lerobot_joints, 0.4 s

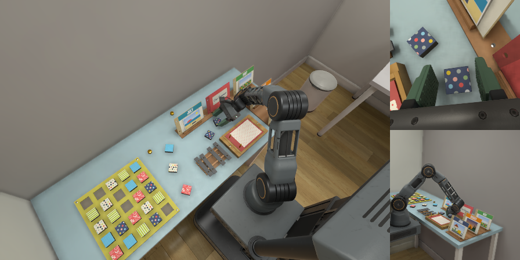R joints 37 32 110 -129 -67 -141, 454 -129 37, 26 70 -66, 94 -34 2, 55. Torso joints 392. Base. Camera 143 387 920, 34 -37 -86, -68 -73 5
{"j1.pos": 37.1, "j2.pos": 31.7, "j3.pos": 109.9, "j4.pos": -128.8, "j5.pos": -67.1, "j6.pos": -140.9, "grip.pos": 59, "t1.pos": 392.2, "forward.pos": 0.0, "left.pos": 0.0, "turn_left.pos": 0.0}

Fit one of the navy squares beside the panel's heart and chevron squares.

{"j1.pos": 37.2, "j2.pos": 32.8, "j3.pos": 110.1, "j4.pos": -128.2, "j5.pos": -66.4, "j6.pos": -141.9, "grip.pos": 34, "t1.pos": 392.2, "forward.pos": 0.0, "left.pos": 0.0, "turn_left.pos": 0.0}
